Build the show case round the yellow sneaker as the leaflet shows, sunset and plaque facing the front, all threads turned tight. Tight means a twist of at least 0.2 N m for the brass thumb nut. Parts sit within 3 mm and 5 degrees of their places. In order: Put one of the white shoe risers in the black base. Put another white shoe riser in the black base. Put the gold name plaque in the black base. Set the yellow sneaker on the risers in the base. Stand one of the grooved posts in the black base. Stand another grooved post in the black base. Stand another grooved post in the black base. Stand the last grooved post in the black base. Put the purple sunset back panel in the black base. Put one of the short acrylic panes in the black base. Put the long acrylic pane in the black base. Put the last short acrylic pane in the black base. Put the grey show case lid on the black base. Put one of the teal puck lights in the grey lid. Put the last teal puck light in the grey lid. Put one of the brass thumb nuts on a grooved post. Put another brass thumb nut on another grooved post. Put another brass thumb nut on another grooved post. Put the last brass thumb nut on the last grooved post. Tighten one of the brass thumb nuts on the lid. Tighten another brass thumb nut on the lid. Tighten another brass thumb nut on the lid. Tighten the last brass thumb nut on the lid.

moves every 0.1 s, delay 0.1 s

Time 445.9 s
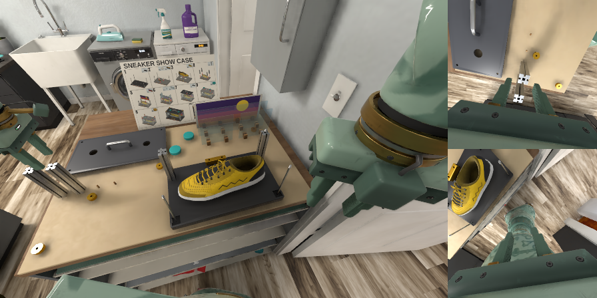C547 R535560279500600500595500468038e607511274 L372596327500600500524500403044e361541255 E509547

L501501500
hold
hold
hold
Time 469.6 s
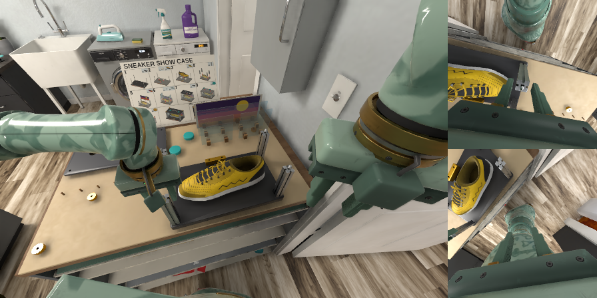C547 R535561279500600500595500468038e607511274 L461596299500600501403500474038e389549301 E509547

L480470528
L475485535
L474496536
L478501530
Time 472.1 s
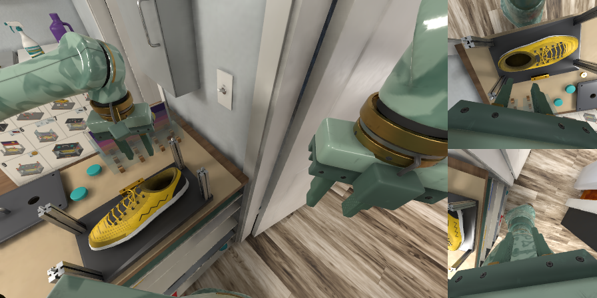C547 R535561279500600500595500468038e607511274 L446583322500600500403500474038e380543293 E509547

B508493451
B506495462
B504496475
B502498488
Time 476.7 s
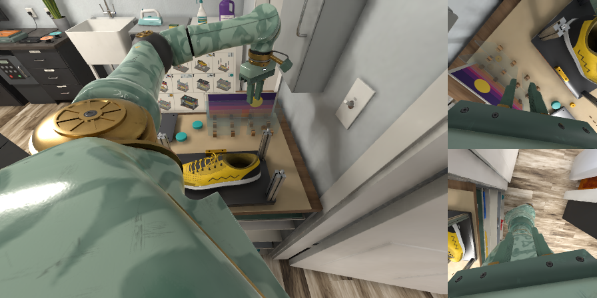C550 R559560235500600500539500408038e603511177 L524588383500600499422499437026e456542360 E557549

L496502526501482500500
L496502525500482500500
L496502525500482500500
L495502526501482500500
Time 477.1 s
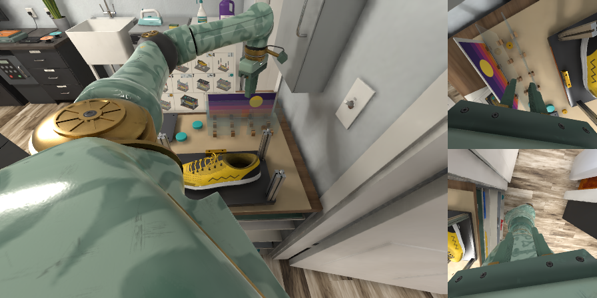C550 R559560235500600500539500408038e603511177 L522589394500600499443499418026e458542360 E557549

L496503526501482500500
L496503526501481500500
L496503526501481500500
L496504525501482500500
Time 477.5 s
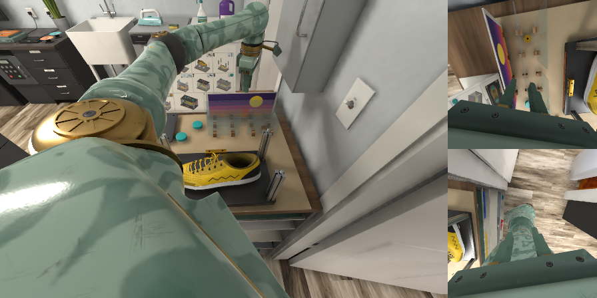C550 R559560235500600500539500408038e603511177 L520591407500600499472499404026e465542360 E557549

L496507523501483500500
L497509521501484500500
L498510515501487500500
L499510509500490500500
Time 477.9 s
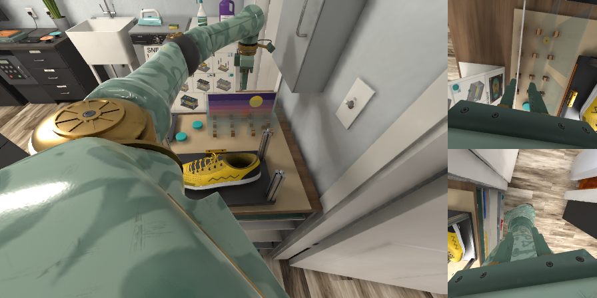C550 R559560235500600500539500408038e603511177 L519594415500600500494500400026e472543360 E557549

L499509505500493500500
L500508502501496500500
L500505500
L499502500
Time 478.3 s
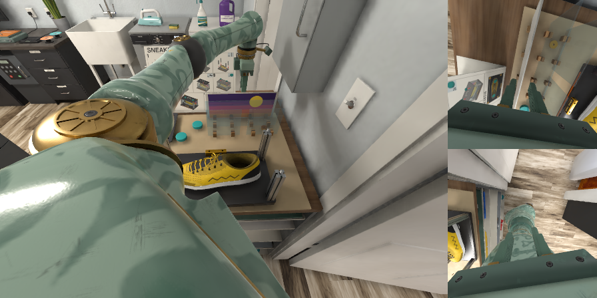C550 R559560235500600500539500408038e603511177 L519599417500600500503500400026e475544359 E557549

hold
hold
hold
L500505500
L499512500
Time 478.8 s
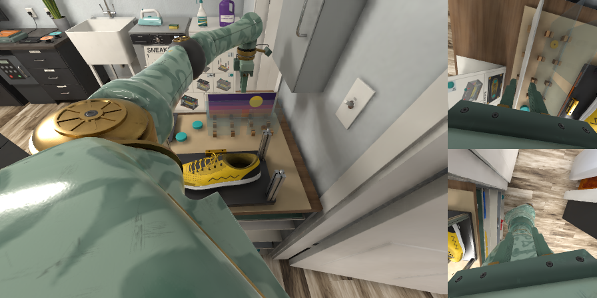C550 R559560235500600500539500408038e603511177 L519599418500600500503500400026e475544359 E557549

L499520500
L499526500
L500525500
L500520500
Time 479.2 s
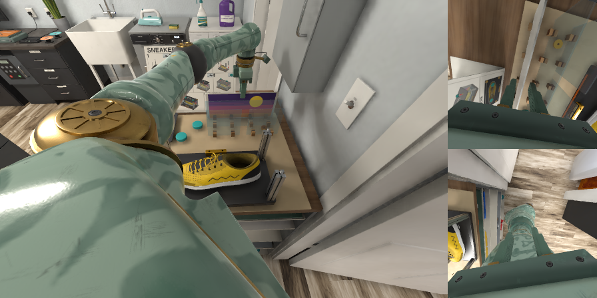C550 R559560235500600500539500408038e603511177 L518609418500600500503500400026e477549359 E557549

L499513500
L499507499500500500474
hold
L500498500
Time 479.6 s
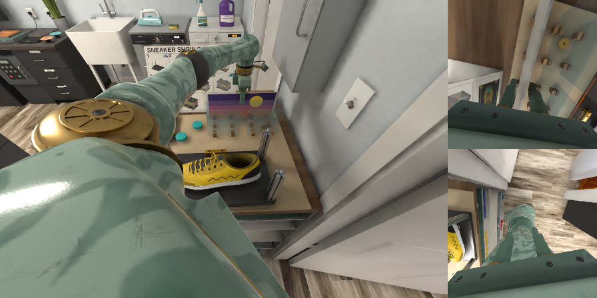C550 R559560235500600500539500408038e603511177 L518614418500600500503500400015e477551358 E557549

hold
hold
hold
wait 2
L500494499
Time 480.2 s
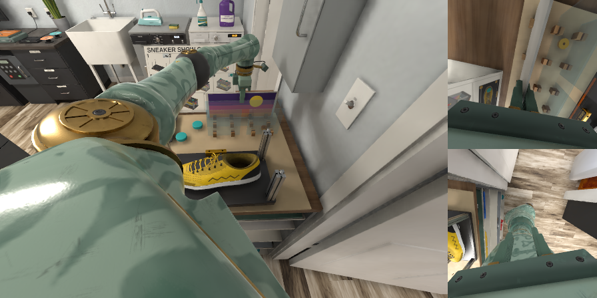C550 R559560235500600500539500408038e603511177 L518613418500600500503500400002e478551358 E557549

L499487499
L496478499
L490473499e483485503
L475474499500502499500
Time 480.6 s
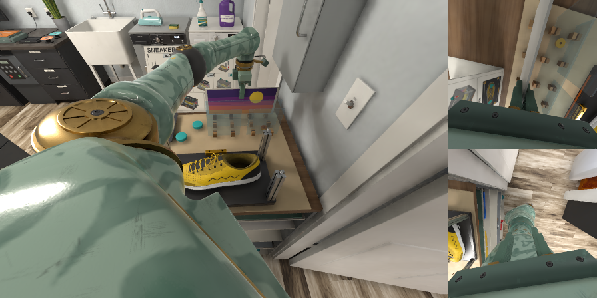C550 R559560235500600500539500408038e603511177 L517605417500600500503500400002e473547359 E557549

L460477498500504500500
L457473497499505500500
L464466497499506500500
L478458498500509500500
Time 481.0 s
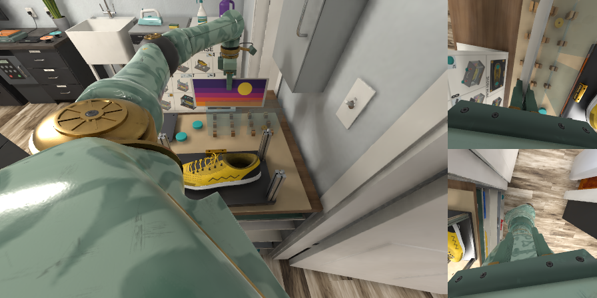C550 R559560235500600500539500408038e603511177 L502595417500600500497500400002e459543360 E557549

L491451498500511500500
L497449498499514500500
L497450498499516500500
L496456497500517500500
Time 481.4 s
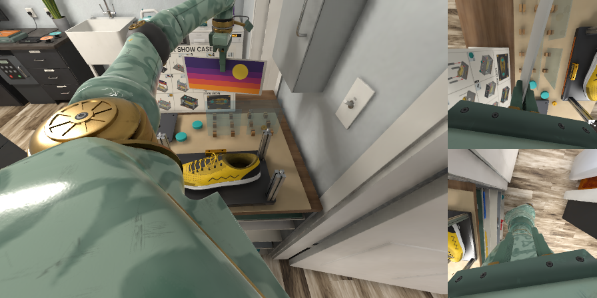C550 R559560235500600500539500408038e603510177 L497575416500600500478500402002e455537360 E557549

L495464496500518500500
L495474495500518500500
L494482496500518500500
L493490496500518500500
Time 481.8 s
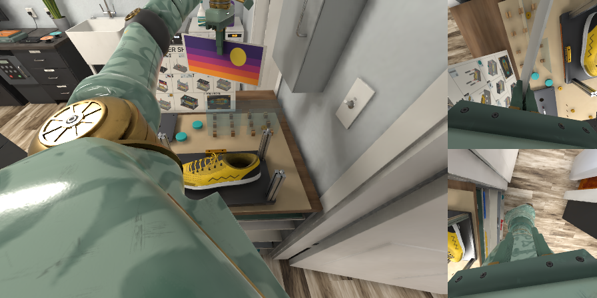C550 R559560235500600500539500408038e603510177 L495561415500600500453500412002e456532359 E557549

L493496495500517500500
L493500495500517500500
L492502495500518500500
L493504495500518500500
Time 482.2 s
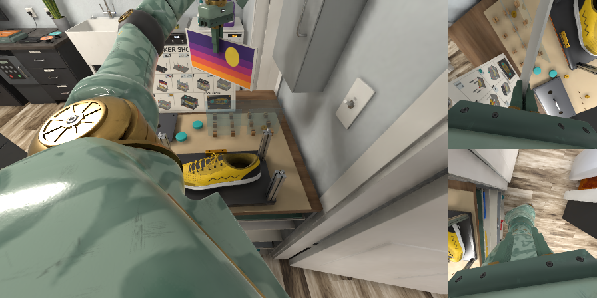C550 R559560235500600500539500408038e603510177 L492560413500600500428500430002e452533359 E557549

L493505495500517500500
L493506496500516500500
L494507496500515500500
L495508496500512500500
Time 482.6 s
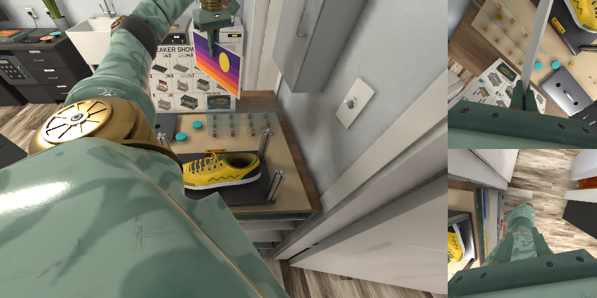C550 R559560235500600500539500408038e603511177 L489563411500600500413500450002e447535358 E557549

L496509497500509500500
L498510499500506500500
L499510499500503500500
L499506499
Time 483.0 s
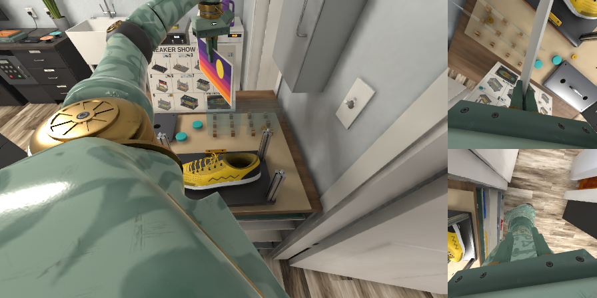C550 R559560235500600500539500408038e603510177 L488567410500600500409500459002e445537358 E557549

hold
L500500500
hold
hold
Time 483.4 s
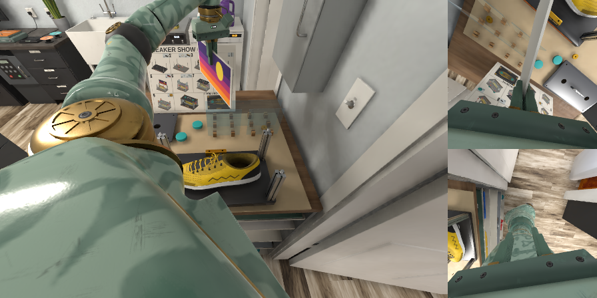C550 R559560235500600500539500408038e603510177 L488569410500600500409500459002e444537357 E557549

L500499499
hold
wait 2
L500499500500501500500 B496503505
B489507512
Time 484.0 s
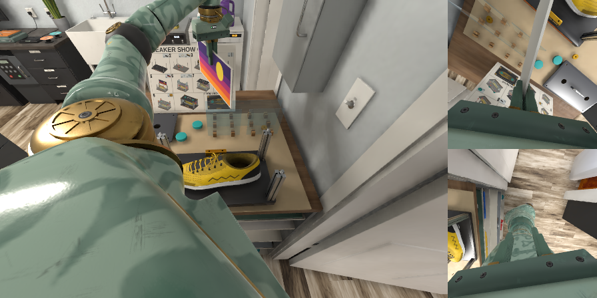C550 R559560235500600500539500408038e603510177 L488569410500600500409500459002e444537358 E557549

B481512521
L495499499 B475517528
B469520534
B466522538
